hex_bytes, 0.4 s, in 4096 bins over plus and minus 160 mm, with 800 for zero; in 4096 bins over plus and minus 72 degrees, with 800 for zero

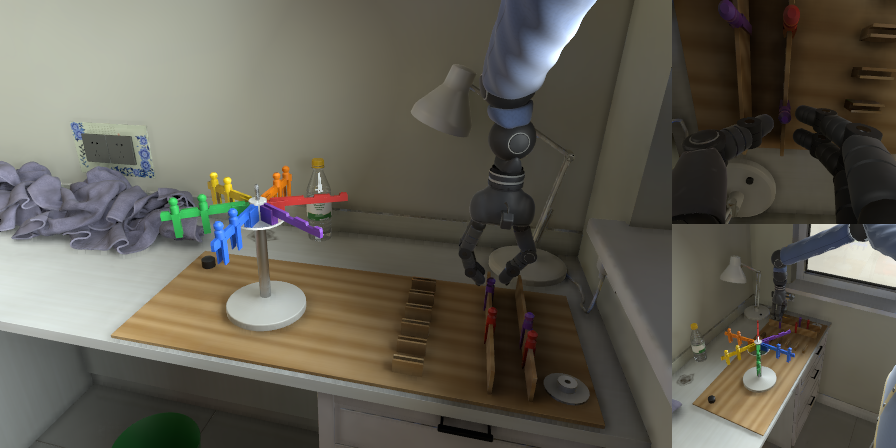R 296 466 794, 0 100 0, -96 0 27, 24, tips 0 -24 177, 15 23 178, -15 22 178. Base. Camera 558, -1 41 91, 100 1 0

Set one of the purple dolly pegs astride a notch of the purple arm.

7F980C865800800800D7B800800800800800800800800800800800800
